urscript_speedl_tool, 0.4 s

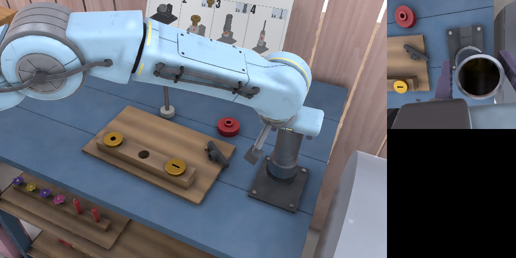R 162 501 529, 19 87 46, 93 -1 -37, 60. Camera 1483, -1 69 72, 100 1 0

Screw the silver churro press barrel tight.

speedl(in_tool([-0.015, 0.007, -0.009, 0.32, -0.01, -0.53]), a=5)
rq_move(182)
